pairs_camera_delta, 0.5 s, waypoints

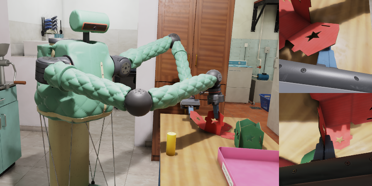R 417 125 1390, 12 99 10, 57 -15 81, 1. L 310 142 1527, -3 76 -65, -100 -4 0, 0. Camera 496, 3 -98 -20

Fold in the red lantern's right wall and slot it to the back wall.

R: position x=-11 y=+6 z=+9 rotation rx=-4.2 ry=+1.1 rz=-5.8 grip=-1 | L: position x=+52 y=-41 z=-44 rotation rx=+0.0 ry=+0.0 rz=+0.1 grip=+1
